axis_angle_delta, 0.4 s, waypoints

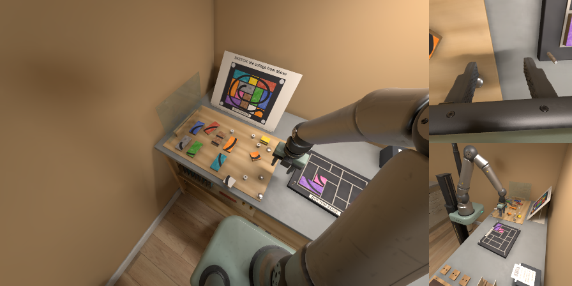R 397 107 82, 0 0 -100, -6 -100 0, 56. Base. Camera -6 188 690, 49 30 -82, 53 -85 0

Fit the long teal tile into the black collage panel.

position: -4.9 13.8 0.0; rotation: 0.14 0.11 0.98 2.0
base: 0.0 0.0 0.0
